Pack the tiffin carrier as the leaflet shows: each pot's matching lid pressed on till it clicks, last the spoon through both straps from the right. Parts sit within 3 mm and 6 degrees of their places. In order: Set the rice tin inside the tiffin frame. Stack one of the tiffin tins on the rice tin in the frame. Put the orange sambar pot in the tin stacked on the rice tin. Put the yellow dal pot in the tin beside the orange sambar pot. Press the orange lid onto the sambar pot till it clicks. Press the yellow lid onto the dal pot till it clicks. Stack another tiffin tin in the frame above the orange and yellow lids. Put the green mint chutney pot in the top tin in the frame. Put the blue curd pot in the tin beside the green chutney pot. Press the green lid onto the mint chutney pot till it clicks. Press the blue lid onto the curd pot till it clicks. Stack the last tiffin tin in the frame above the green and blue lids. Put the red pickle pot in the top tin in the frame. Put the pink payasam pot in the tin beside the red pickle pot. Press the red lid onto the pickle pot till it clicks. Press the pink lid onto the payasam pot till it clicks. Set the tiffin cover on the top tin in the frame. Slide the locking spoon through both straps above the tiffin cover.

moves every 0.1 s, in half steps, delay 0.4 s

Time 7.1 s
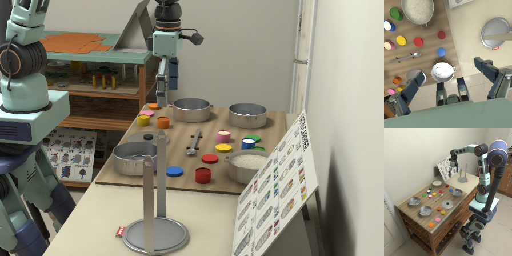C521 R491615598501600500484500401138e411514625

R586562524500538504500
R586562524502538504500
R587562525502538504500
R585560521501530503500
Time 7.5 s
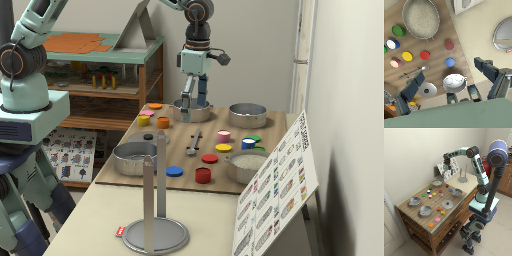C521 R509629604497600501468500405138e429523622

R582558522502522501500
R571552520501512498500
R556540516
R538526510
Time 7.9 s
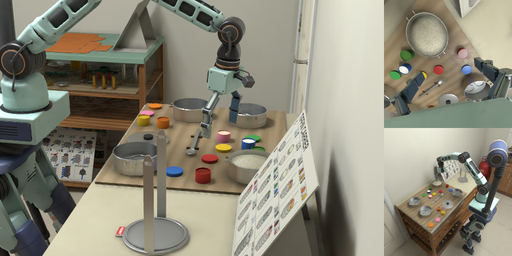C521 R527642609493600503443499418138e449540623

R524516507501500498500
R512508503
hold
hold
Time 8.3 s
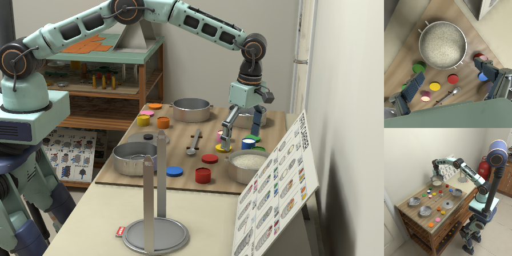C521 R541652614493600504437499422138e462559624

hold
hold
R496520495
R492540491
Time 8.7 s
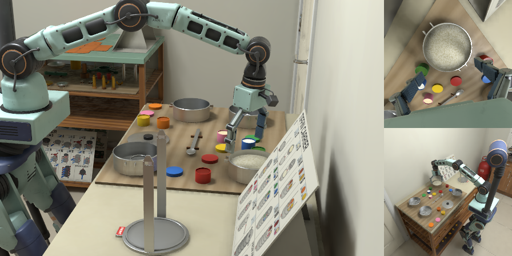C521 R544654614493600505437500423138e464563624

R495556488500502500500
R503558488
R510546487
R518526485
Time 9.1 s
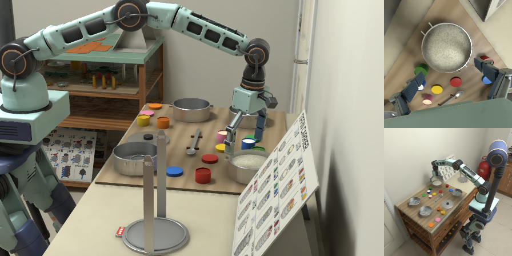C521 R543658613493600505437500422138e464564623

R518510485
R515504486
hold
hold
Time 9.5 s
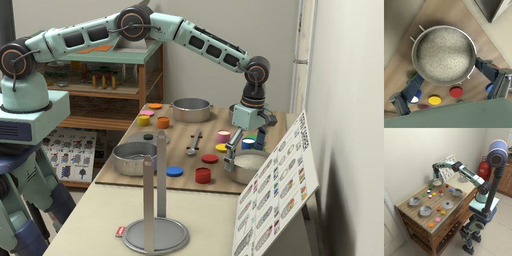C521 R544667611493600505436500423138e466569622

hold
R502500501501500498486
hold
R500500500500500500500
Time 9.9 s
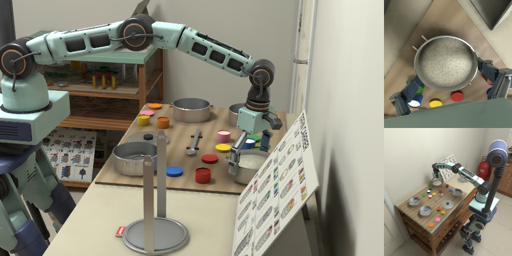C521 R547668608494600505436500423138e468576621

hold
hold
hold
R500500500
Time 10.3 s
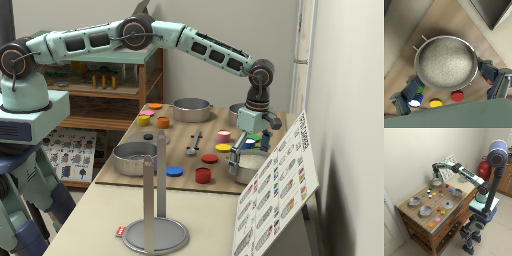C521 R547668608494600505436500423137e468575621

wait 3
R500496500
R500478500
R498454499
R494420494498494499500
R482394487500486500500
R458390473500468500500
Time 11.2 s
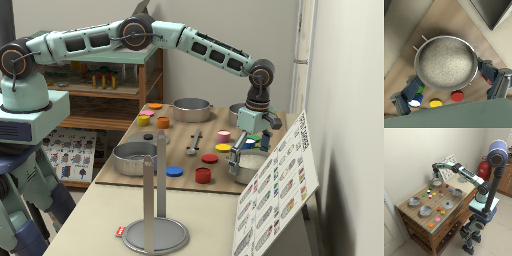C521 R547667608494600505436500423137e467575621

R434398458500450500500
R421408450500444500500
R416412445500442500500
R416414445502442501500
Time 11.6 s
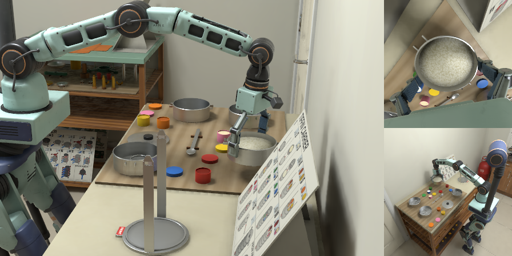C521 R544650606494600504443500418137e465567621

R418414446501442503500
R418414446499440502500
R416414445500440500500
R416414445500440500500
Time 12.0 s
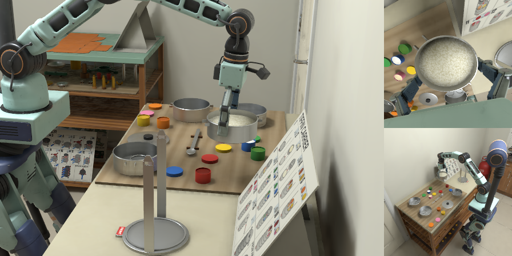C521 R525629594493600501487500401137e447540615

R419418444502442501500
R421426434499442502500
R424440419499442502500
R439470405502444501500
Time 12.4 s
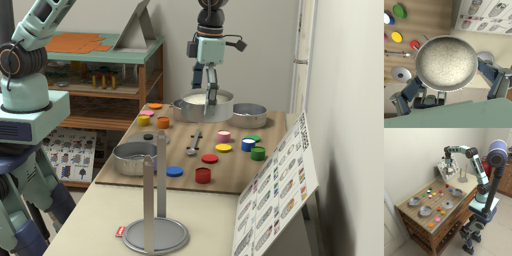C521 R507611582494600497532500405137e430526613

R455498393502448501500
R472520396500460500500
R485526410498476499500
R493526429498488499500
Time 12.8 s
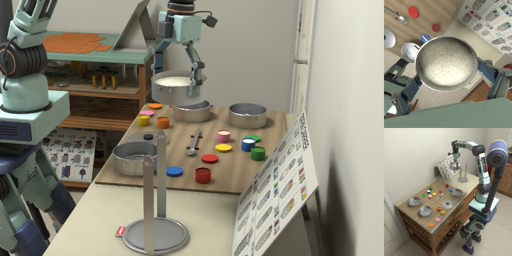C521 R493599567495600495566500425137e420521612

R494520446
R495512460
R495506472
R498504487
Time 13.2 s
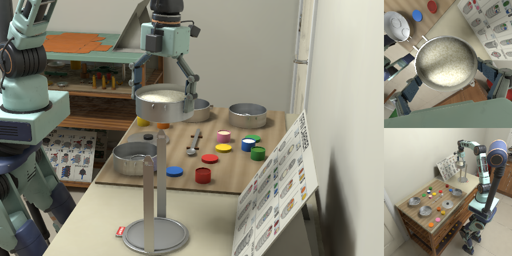C521 R487603546496600494583500444137e419524602

hold
hold
hold
hold
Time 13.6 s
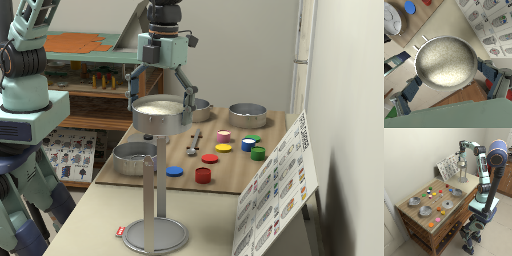C521 R486607538496600494583500445137e421527597

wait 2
R495498481
R489498459
R485500445498502499500
R485500445
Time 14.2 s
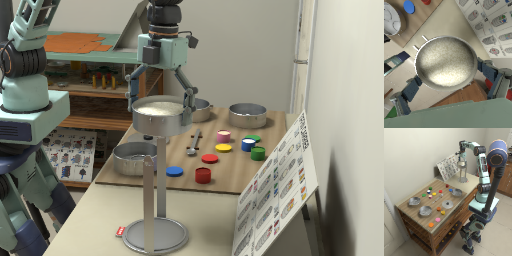C521 R487607538496600493583500445137e421527597

R490500457498502499500
R494502471
R496518486
R498534496
